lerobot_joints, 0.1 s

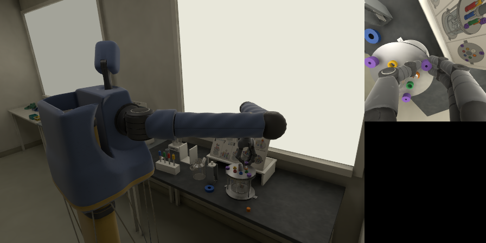R joints 88 53 -96 104 -84 -4 166, 739 -363 185, 1 -1 -100, 90 -43 2, 14, tips 0 -19 176, 15 16 178, -15 18 177. Torso joints 808. Base. Camera -448 -1109 954, 63 71 -33, 73 -68 -6
{"j1.pos": 88.1, "j2.pos": 53.0, "j3.pos": -95.5, "j4.pos": 103.5, "j5.pos": -83.5, "j6.pos": -4.1, "j7.pos": 166.0, "grip.pos": 9, "thumb_x.pos": 0.0, "thumb_y.pos": -19.4, "thumb_z.pos": 176.1, "index_x.pos": 15.2, "index_y.pos": 16.4, "index_z.pos": 178.1, "middle_x.pos": -15.2, "middle_y.pos": 17.7, "middle_z.pos": 177.1, "t1.pos": 808.0, "forward.pos": 0.0, "left.pos": 0.0, "turn_left.pos": 0.0}

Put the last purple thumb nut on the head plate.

{"j1.pos": 90.6, "j2.pos": 52.9, "j3.pos": -99.1, "j4.pos": 103.8, "j5.pos": -81.6, "j6.pos": -3.0, "j7.pos": 165.9, "grip.pos": 0, "thumb_x.pos": 0.0, "thumb_y.pos": -18.4, "thumb_z.pos": 176.1, "index_x.pos": 15.2, "index_y.pos": 15.4, "index_z.pos": 178.1, "middle_x.pos": -15.2, "middle_y.pos": 16.7, "middle_z.pos": 177.1, "t1.pos": 808.2, "forward.pos": 0.0, "left.pos": 0.0, "turn_left.pos": 0.0}
